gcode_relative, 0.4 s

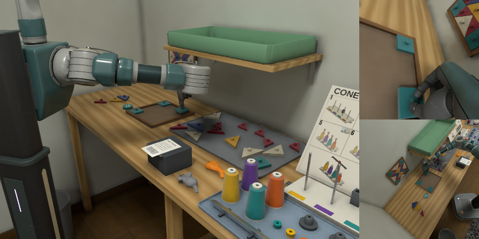R 599 -315 48, 1 0 -100, 91 41 1, 2, tips 15 33 124, 16 56 125, 7 45 63, -10 43 56, -22 42 50. Base. Camera -732 -727 558, 88 28 -39, 29 -96 -3

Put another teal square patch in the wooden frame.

G91 G1 X0.2 Y-0.8 Z-10.0 A0.0 B0.0 C0.0 S0.0
